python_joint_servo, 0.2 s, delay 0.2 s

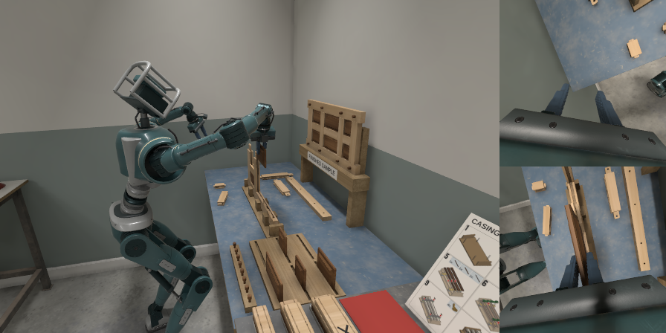R joints 120 43 -106 89 121 -80 -32, 505 -170 318, 8 30 -95, 97 -26 0, 16. L joints 85 86 -61 122 83 -94 -21, 407 399 288, 41 11 -90, -74 -55 -40, 50. Torso joints 328. Base. Camera -124 -1293 692, 43 84 -33, 89 -46 -3
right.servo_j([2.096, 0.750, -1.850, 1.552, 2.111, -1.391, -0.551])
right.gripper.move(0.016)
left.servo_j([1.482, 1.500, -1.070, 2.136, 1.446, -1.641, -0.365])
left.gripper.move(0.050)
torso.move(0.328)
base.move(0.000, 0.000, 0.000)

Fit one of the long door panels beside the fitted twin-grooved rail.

right.servo_j([2.077, 0.757, -1.853, 1.568, 2.096, -1.371, -0.548])
right.gripper.move(0.000)
